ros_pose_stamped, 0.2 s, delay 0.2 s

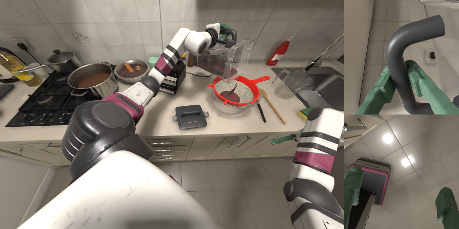R 565 -211 89, 0 0 -100, 0 -100 0, 100. L 710 286 374, 100 -4 -5, -6 -30 -95, 10. Camera 107 51 582, 42 39 -82, 68 -73 0
right_pose: {position: {x: 0.5645, y: -0.2108, z: 0.0893}, orientation: {x: 1.000, y: 0.000, z: -0.002, w: 0.001}}
right_gripper: {position: 0.1000}
left_pose: {position: {x: 0.7103, y: 0.2858, z: 0.3738}, orientation: {x: -0.574, y: 0.441, z: -0.564, w: 0.397}}
left_gripper: {position: 0.0096}

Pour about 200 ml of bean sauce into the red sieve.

right_pose: {position: {x: 0.5623, y: -0.2116, z: 0.0906}, orientation: {x: 1.000, y: 0.000, z: 0.000, w: 0.000}}
left_pose: {position: {x: 0.7069, y: 0.2845, z: 0.3786}, orientation: {x: -0.570, y: 0.442, z: -0.564, w: 0.402}}
left_gripper: {position: 0.0011}
